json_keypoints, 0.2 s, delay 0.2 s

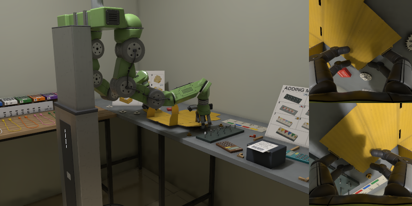R 554 -238 25, 23 18 -96, 49 83 27, 45, tips 18 -31 131, 18 30 131, -18 30 131, -18 -25 129. L 557 230 24, 23 -19 -95, -47 83 -28, 45, tips 18 31 131, 18 -30 131, -18 -31 131, -18 25 129. Base. Camera -642 -1294 510, 61 77 -22, 78 -62 -1
{"right": {"points": [526.4, -259.8, 139.8, 538.5, -265.4, 16.2, 570.3, -211.5, 34.0], "thumb": [18.5, -30.9, 131.2], "index": [18.4, 30.1, 130.7], "middle": [-18.4, 30.1, 130.7], "ring": [-18.4, -25.2, 129.2]}, "left": {"points": [529.0, 252.7, 138.9, 541.2, 257.4, 15.2, 572.1, 203.2, 33.3], "thumb": [18.5, 30.8, 130.7], "index": [18.4, -30.2, 130.7], "middle": [-18.4, -30.5, 130.6], "ring": [-18.4, 25.1, 128.7]}, "base": [0.0, 0.0, 0.000]}

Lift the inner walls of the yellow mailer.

{"right": {"points": [534.0, -266.0, 142.2, 537.8, -263.7, 18.0, 567.8, -209.6, 36.7], "thumb": [18.5, -30.7, 129.9], "index": [18.4, 30.3, 130.8], "middle": [-18.4, 30.3, 130.8], "ring": [-18.4, -30.2, 131.2]}, "left": {"points": [537.3, 258.7, 141.2, 541.0, 256.5, 17.0, 570.1, 201.9, 35.6], "thumb": [18.5, 30.1, 130.1], "index": [18.4, -30.4, 130.8], "middle": [-18.4, -30.4, 130.6], "ring": [-18.4, 30.1, 130.7]}}
